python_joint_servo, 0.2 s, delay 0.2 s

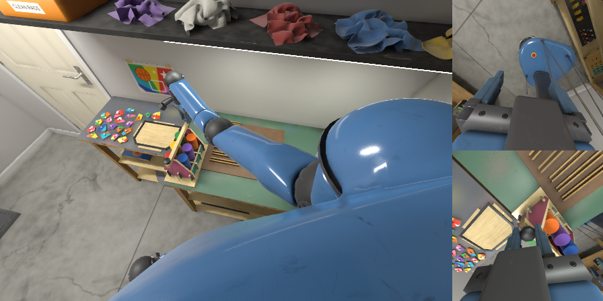R joints -8 56 43 0 -99 79, 714 -126 1106, 0 0 -100, -94 -33 0, 31. L joints 3 -42 122 0 -80 0, 172 220 885, 0 0 -100, 5 -100 0, 94. Torso joints 829. Base. Head -28 58. Camera 92 -32 1741, 47 -25 -85, -47 -88 0
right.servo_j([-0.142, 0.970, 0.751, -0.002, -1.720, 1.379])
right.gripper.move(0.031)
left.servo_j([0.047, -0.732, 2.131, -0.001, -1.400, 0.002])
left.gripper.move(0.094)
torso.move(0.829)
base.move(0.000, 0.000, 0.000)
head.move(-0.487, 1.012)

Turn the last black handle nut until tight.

right.servo_j([-0.144, 0.967, 0.762, -0.008, -1.724, 2.250])
right.gripper.move(0.025)
left.servo_j([0.049, -0.733, 2.131, 0.000, -1.398, 0.000])
head.move(-0.489, 1.011)
